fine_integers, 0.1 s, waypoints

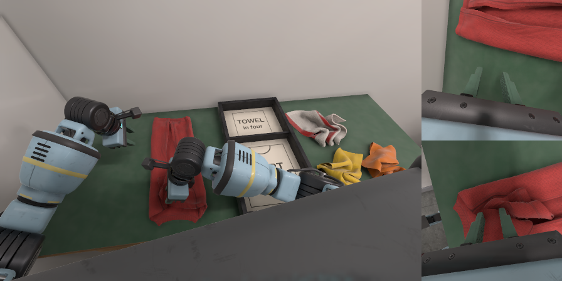R 389 42 830, 5 37 -93, 99 -14 -1, 29. L 602 137 884, 36 -18 -92, -92 9 -38, 36. Base. Head -15 52. Camera 130 -19 1398, 59 -16 -79, -26 -97 0
38868,4240,82958,-21571,-18719,-4112,2894,60207,13728,88425,-19335,22063,-5729,3600,0,0,0,-2626,9091

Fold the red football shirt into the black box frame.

38837,4130,82960,-21526,-18738,-4110,2893,60110,13813,88333,-19371,22069,-5728,3600,0,28,1,-2630,9088
